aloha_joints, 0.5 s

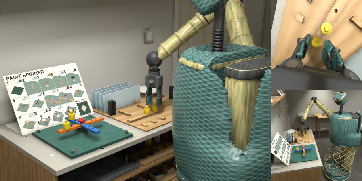R joints 135 33 33 121 115 51 127, 622 -174 73, -1 0 -100, 92 38 -1, 46. Torso joints 613. Base. Camera -879 1062 731, 77 -57 -29, -60 -80 -1
[2.359, 0.580, 0.579, 2.114, 1.999, 0.893, 2.222, 0.41, 0.613, 0.000, 0.000, 0.000]

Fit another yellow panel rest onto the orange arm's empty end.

[2.324, 0.565, 0.560, 2.115, 1.960, 0.850, 2.247, 0.41, 0.613, 0.000, 0.000, 0.000]
